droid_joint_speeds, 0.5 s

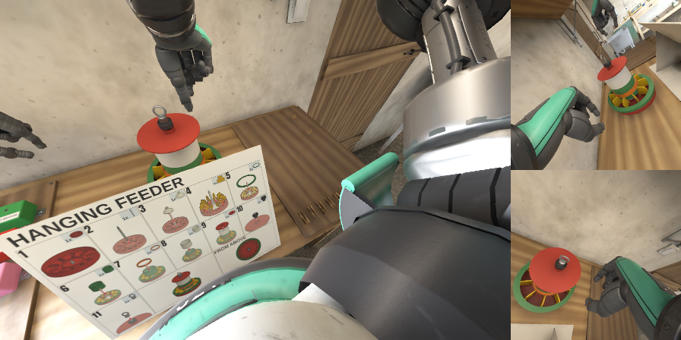R joints 120 42 -92 122 78 -99 98, 424 -99 334, 1 1 -100, 93 -37 0, 22, tips 15 21 124, 15 73 126, 6 44 74, -10 40 66, -21 39 59. L joints 78 54 -67 69 130 -75 -71, 556 230 239, 6 -33 -94, -17 93 -33, 6, tips 15 -32 125, 16 -62 126, 6 -44 74, -10 -40 66, -21 -39 60. Torso joints 320. Base. Head -31 50. Camera 88 -40 518, 50 -33 -80, -52 -85 3

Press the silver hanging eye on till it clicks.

[0.08, 0.34, 0.00, 0.41, 0.09, -0.03, 0.07, 0.77, 0.000, 0.000, 0.000, 0.000, 0.000, 0.000, 0.000, 0.000, 0.000, 0.000, 0.000, 0.000, 0.000, 0.000, 0.000, 0.00, 0.00, 0.00, 0.00, 0.00, 0.00, 0.00, 0.94, 0.000, 0.000, 0.000, 0.000, 0.000, 0.000, 0.000, 0.000, 0.000, 0.000, 0.000, 0.000, 0.000, 0.000, 0.000, 0.000, 0.000, 0.000, 0.000, 0.00, 0.00]
